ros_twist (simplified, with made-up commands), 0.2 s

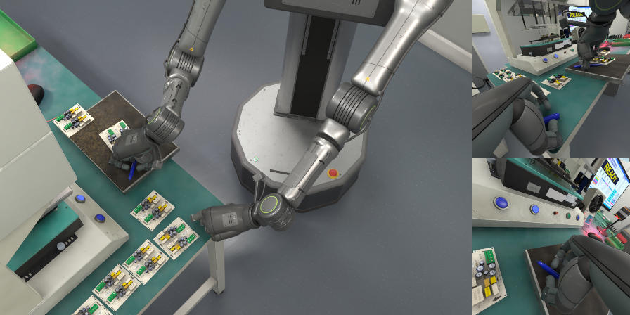R 589 -466 16, 0 0 -100, 14 -99 0, 8, tips 21 37 127, 21 74 128, 8 53 79, -12 51 69, -26 49 62. L 676 -217 0, -32 -36 -88, -49 85 -17, 14, tips 22 -33 127, 21 -77 129, 8 -52 79, -12 -50 68, -27 -49 62. Camera 1240 -37 1329, -49 -10 -86, -21 98 1

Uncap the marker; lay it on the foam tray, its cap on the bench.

right_twist: {linear: {x: 0.000, y: 0.000, z: 0.007}, angular: {x: 0.00, y: -0.03, z: 0.02}}
right_gripper: {position: 0.013}
right_thumb: {thumb_x: -0.001, thumb_y: -0.006, thumb_z: 0.001}
right_index: {index_x: -0.001, index_y: 0.005, index_z: 0.001}
right_middle: {middle_x: 0.000, middle_y: -0.002, middle_z: 0.021}
right_ring: {ring_x: 0.000, ring_y: -0.008, ring_z: 0.019}
right_little: {little_x: 0.000, little_y: -0.005, little_z: 0.013}
left_twist: {linear: {x: 0.001, y: -0.001, z: 0.009}, angular: {x: 0.00, y: 0.00, z: 0.00}}
left_gripper: {position: 0.022}
left_thumb: {thumb_x: -0.010, thumb_y: 0.010, thumb_z: 0.002}
left_index: {index_x: 0.001, index_y: 0.005, index_z: 0.001}
left_middle: {middle_x: 0.000, middle_y: 0.002, middle_z: 0.021}
left_ring: {ring_x: 0.000, ring_y: 0.003, ring_z: 0.010}
left_little: {little_x: 0.002, little_y: 0.003, little_z: 0.015}
